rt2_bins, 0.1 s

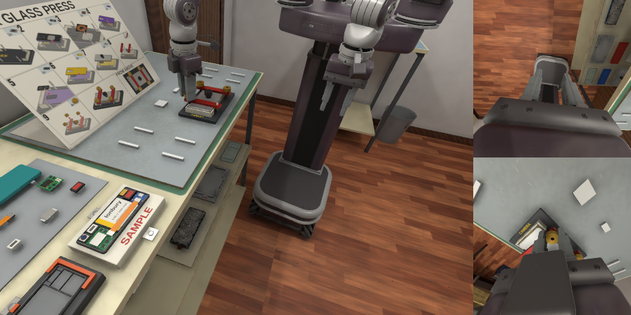R 486 -356 904, 1 -1 -100, -41 -91 0, 25. L 411 53 947, -1 -1 -100, 0 -100 1, 40. Base. Camera 1017 42 1253, -68 -28 -68, -43 90 6

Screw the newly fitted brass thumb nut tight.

0 127 128 128 128 127 82 198 128 128 128 128 128 128 147 128 128 128
